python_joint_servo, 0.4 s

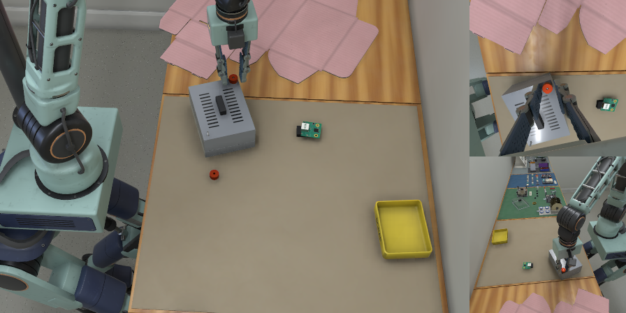R joints -40 12 -2 116 0 53 -66, 348 251 93, 0 0 -100, 97 24 0, 28. Torso joints 238. Base. Camera 417 -712 1176, -4 56 -82, 100 6 -1
arm.servo_j([-0.701, 0.201, -0.032, 2.019, 0.001, 0.920, -1.147])
arm.gripper.move(0.028)
torso.move(0.238)
base.move(0.000, 0.000, 0.000)

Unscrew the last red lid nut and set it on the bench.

arm.servo_j([-0.786, 0.200, -0.127, 2.022, 0.027, 0.916, -0.246])
